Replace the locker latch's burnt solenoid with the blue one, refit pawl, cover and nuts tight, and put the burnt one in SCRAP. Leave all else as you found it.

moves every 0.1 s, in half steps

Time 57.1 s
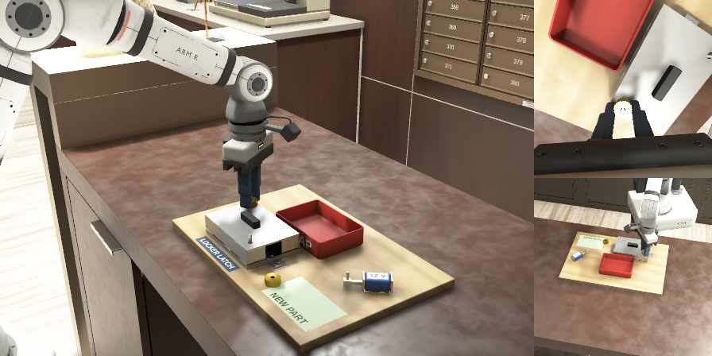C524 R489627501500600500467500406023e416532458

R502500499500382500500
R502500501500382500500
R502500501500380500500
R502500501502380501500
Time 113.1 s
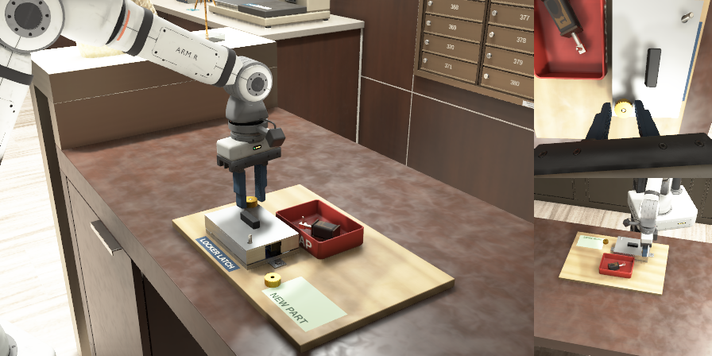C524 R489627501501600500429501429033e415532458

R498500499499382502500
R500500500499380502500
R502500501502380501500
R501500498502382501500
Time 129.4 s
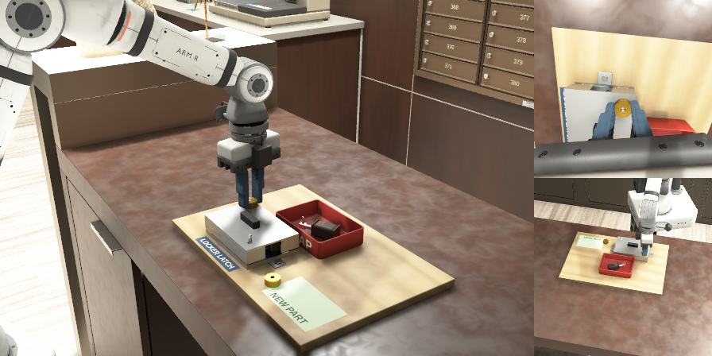C524 R489627501500600500581500558022e416532458

R500500500498618499500
R500500500498618499500
R500500500498620499500
R500500500498620499500
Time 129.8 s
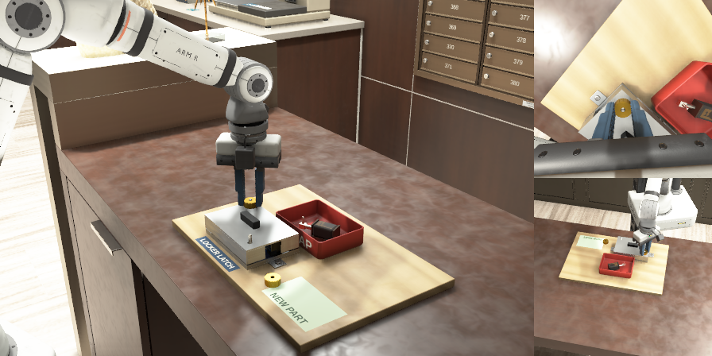C524 R489627501500600500596500473022e416532458

R500500500500618500500
R500500500500618500500
R500500500500618500500
R500500500498620499500
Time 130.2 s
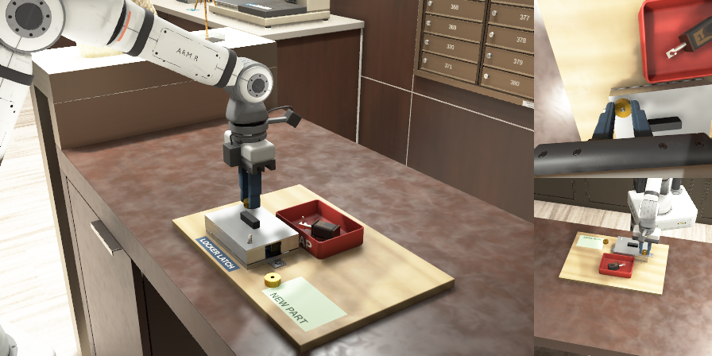C524 R489627501500600500539500408022e416532458

R500500500498620499500
R500500500498618499500
R500500500498618499500
R500500500498618499500
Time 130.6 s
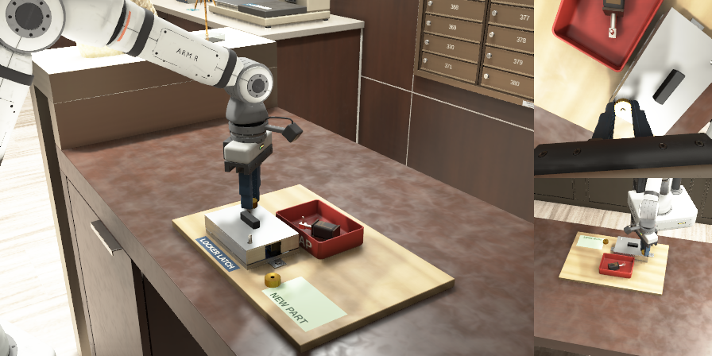C524 R489627501500600501452500412022e416532458

R500500500498618499500
R500500500498620499500
R500500500498620499500
R500500500498618499500
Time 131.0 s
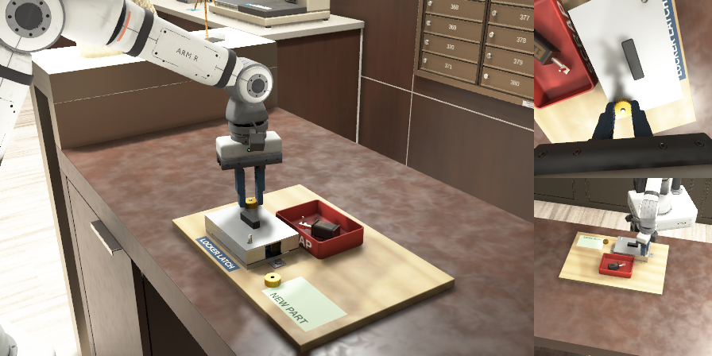C524 R489627501500600500401500483022e416532458

R500500500498618499500
R500500500498618499500
R500500500500610500511
R500500500500570500500
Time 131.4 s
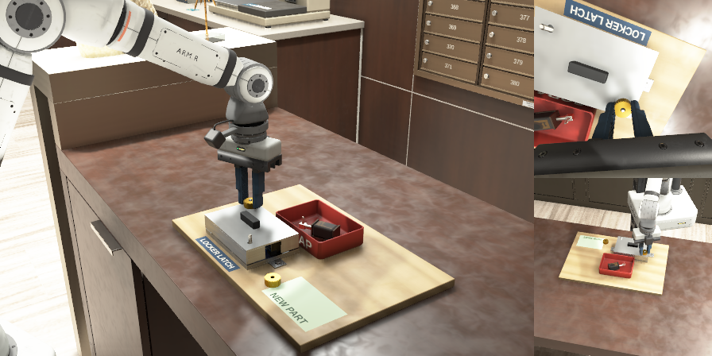C524 R489627501500600500423500564022e416532458

hold
R500500500500504500500
hold
hold
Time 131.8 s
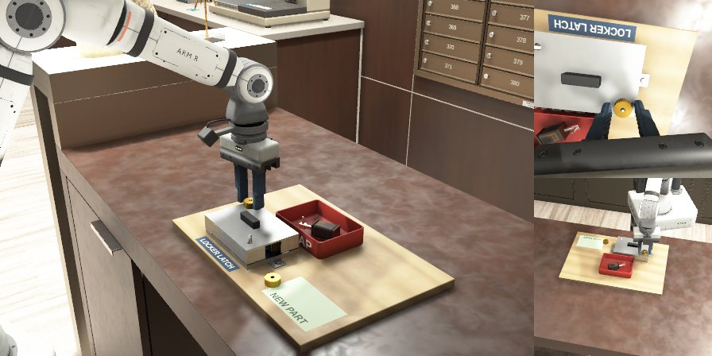C524 R489627501500600500431500572033e416532458

R501500498500450500500
R501500498500400500500
R500500500500382500500
R500500500500382500500
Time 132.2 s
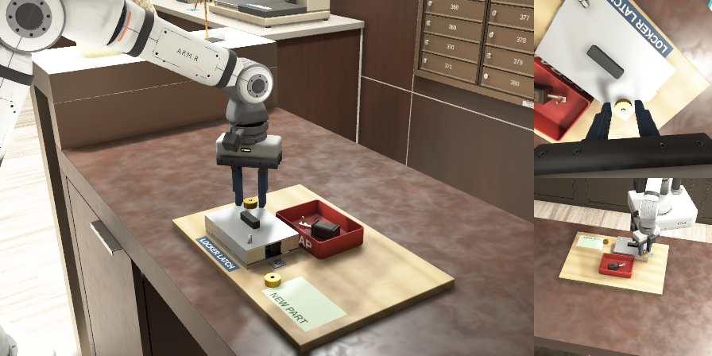C524 R489627501500600500401500511033e416532458

R500500500500382500500
R500500500500382500500
R500498500502382501500
R500498500502380501500
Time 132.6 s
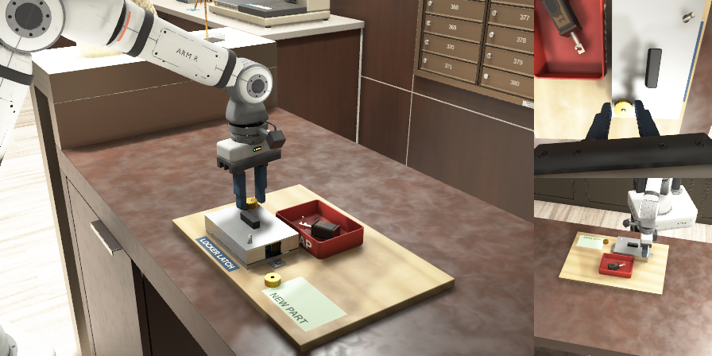C524 R489627501500600501429501429033e416532458

R500500500500380500500
R498500499500382500500
R500500500500382500500
R500500500500382500500
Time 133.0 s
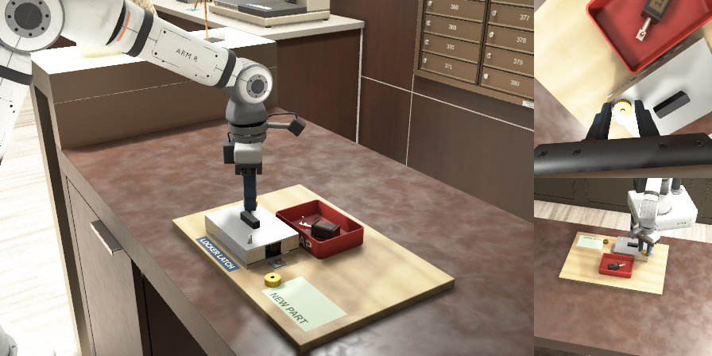C524 R489627501500600501512501401033e415532457

R500500500499382502500
R500500500499382502500
R500500500500382500500
R500500500500380500500
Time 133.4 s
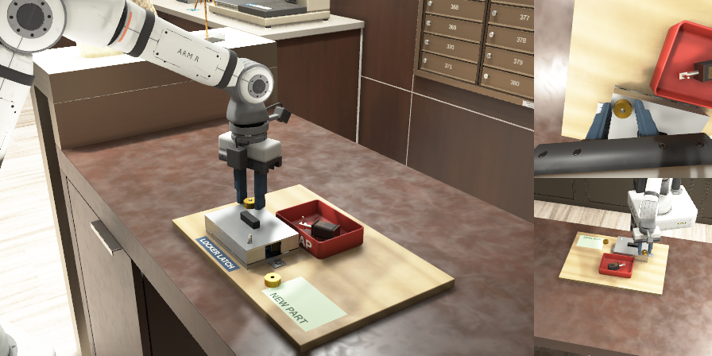C524 R489628501500600500585500447033e416533458

R498498499502380501500
R500500500502382501500
R501500498500382500500
R500500500500382500500
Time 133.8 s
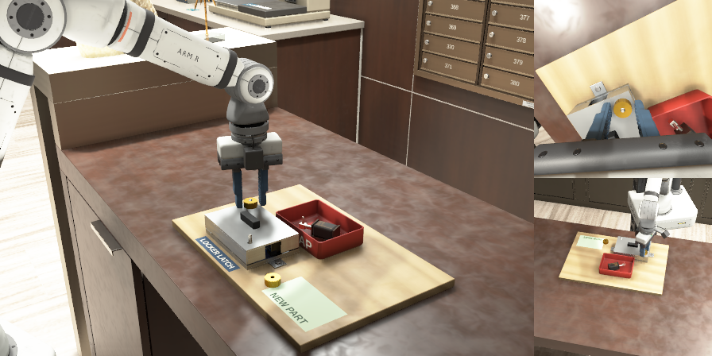C524 R489628501499600500594501533033e416533458

R500498500500382500500
R500498500500382500500
R500500500500382500500
R500500500500380500500
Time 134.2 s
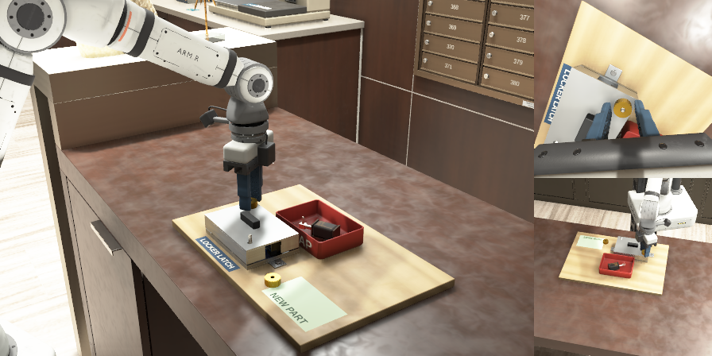C524 R489627501500600499533501594033e416533458

R500500500500380500500
R500500500502390501467
R500500500502432501500
R501498498500476500500
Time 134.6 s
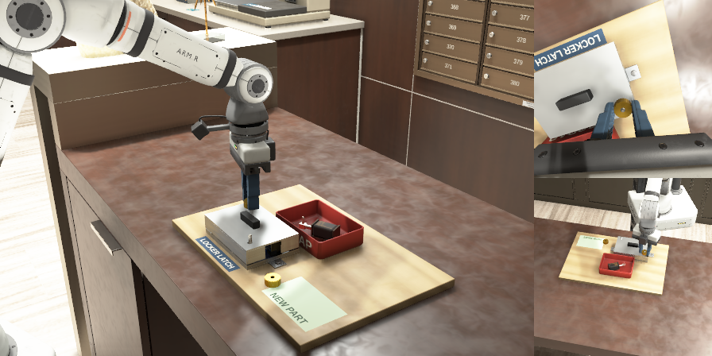C524 R489628501500600500470500595024e416532458

hold
hold
hold
R498498499500548500500
R498500499500596500500
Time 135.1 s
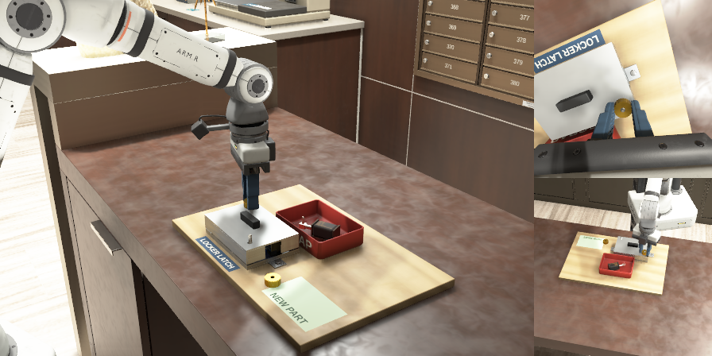C524 R489628501500600500483500599023e416532458

R498500499498612499500
R498500499498614499500
R500500500500614500500
R500500500500614500500
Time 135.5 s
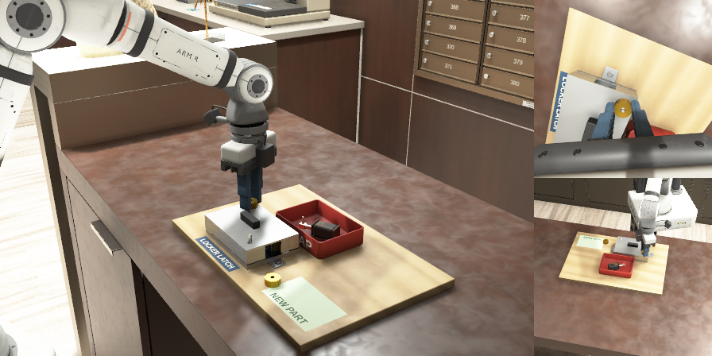C524 R489628501500600500563500577023e416532458

R500500500500616500500
R500500500500616500500
R500500500500614500500
R500500500500614500500
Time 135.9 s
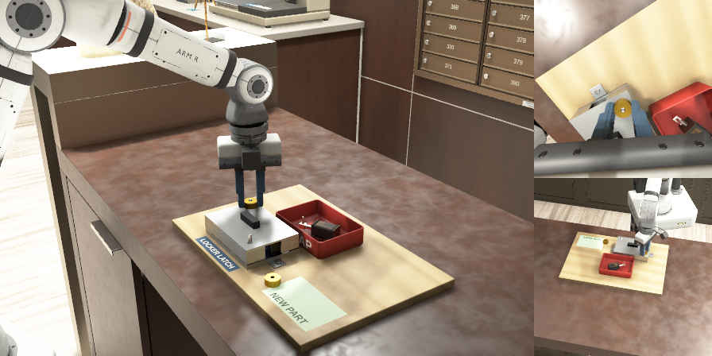C524 R489628501500600500600500502023e416532458

R500500500500614500500
R500500500500614500500
R500500500500614500500
R502500501500614500500
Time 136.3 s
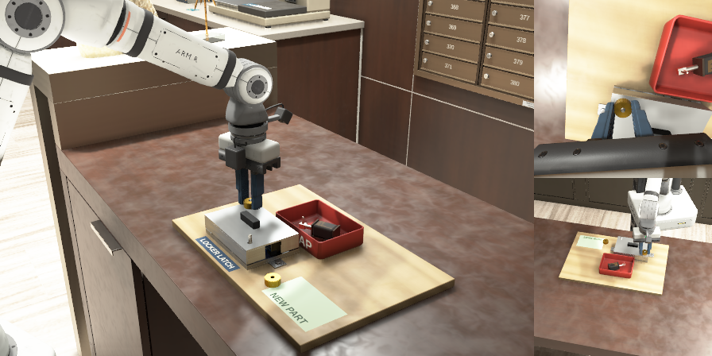C524 R489628501500600501566501425023e416532457

R502500501498614499500
R502500501498614499500
R502500501500616500500
R500500500500616500500
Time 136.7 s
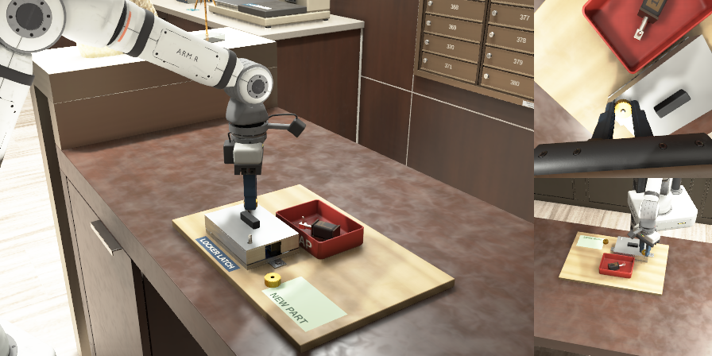C524 R489628501500600500486500401022e416532458

R500500500500614500500
R500500500500608500500
R500500500500572500500
hold
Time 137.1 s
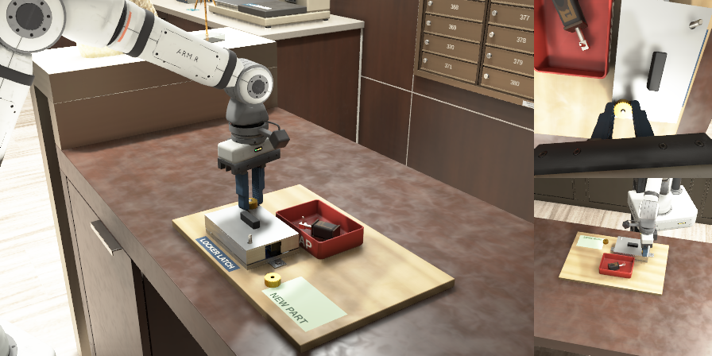C524 R489628501500600500425500433024e416532458

hold
hold
R500500500501542498500
R500500500501582498500
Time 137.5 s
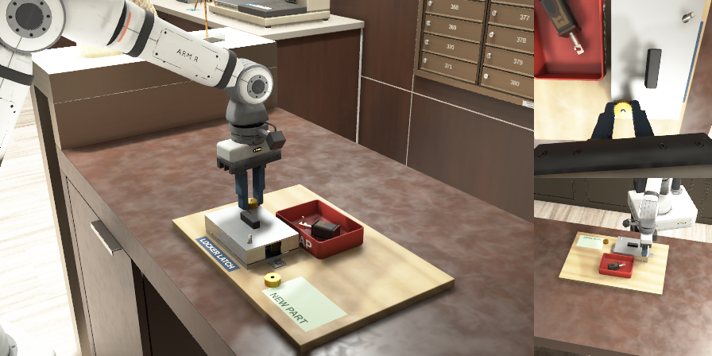C524 R489628501500600500417501444024e416532457

R500500500500596500500
R500500500500596500500
R500500500500598500500
R500500500500594500500
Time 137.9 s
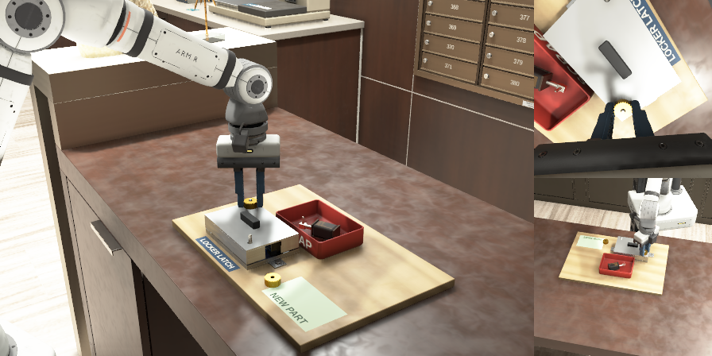C524 R489628501500600500401500512024e416532458

R500500500498558499500
R500500500498520499500
R502500501500504500500
hold
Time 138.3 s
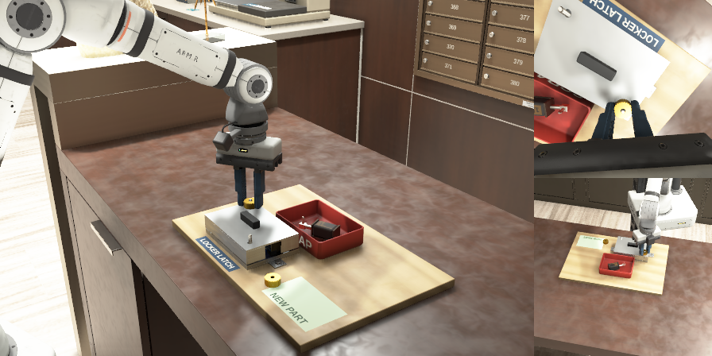C524 R489628501500600500408500538023e416533458

R500500500500498500511
hold
hold
hold
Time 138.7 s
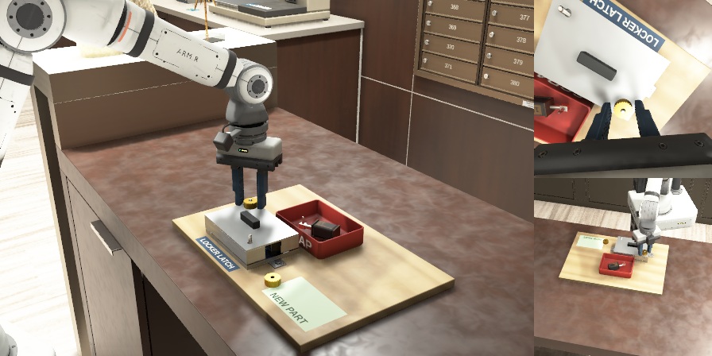C524 R489628501500600500407500538034e416533458

R500496500
R500484500
R501470496500494500500
R506468473500464500500
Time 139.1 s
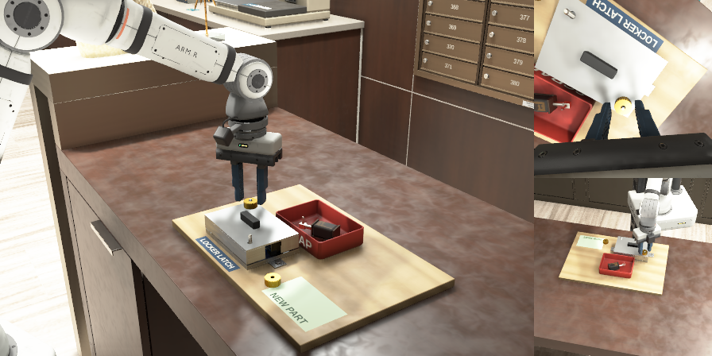C524 R489624500500600500407500536034e415532457

R512476445500430500504
R515484425502406501500
R516490415502392501500
R517498411500386500500
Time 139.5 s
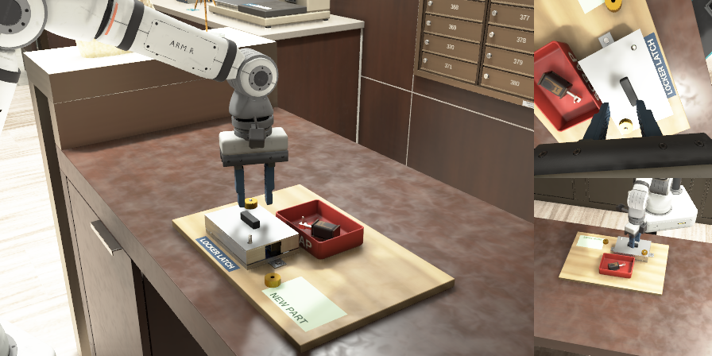C524 R492621485500600501404501471038e412530450

R517502411500386500500
R517510413500386500500
R517516413500384500500
R517524413498384499500
